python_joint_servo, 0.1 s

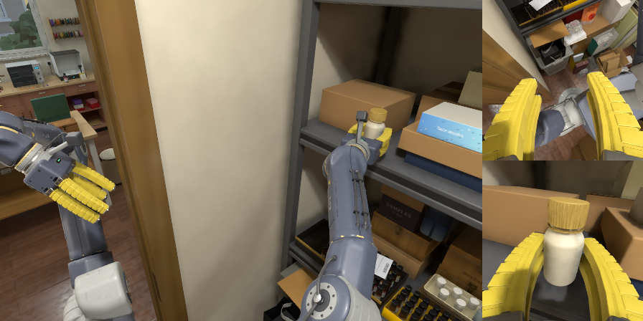R joints 132 7 -113 56 -125 33 59, 856 29 1646, 95 31 0, 31 -95 0, 48. L joints -11 134 115 109 -86 135 -156, 125 195 1611, 60 -31 -74, -36 -93 9, 69. Camera 77 -423 2038, 48 71 -51, 83 -56 -1
right.servo_j([2.305, 0.122, -1.979, 0.986, -2.182, 0.578, 1.030])
right.gripper.move(0.048)
left.servo_j([-0.197, 2.339, 2.009, 1.900, -1.509, 2.354, -2.721])
left.gripper.move(0.069)

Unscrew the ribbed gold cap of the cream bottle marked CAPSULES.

right.servo_j([2.334, 0.200, -1.956, 1.116, -2.218, 0.570, 1.066])
right.gripper.move(0.038)
left.servo_j([-0.196, 2.340, 2.009, 1.899, -1.509, 2.355, -2.722])
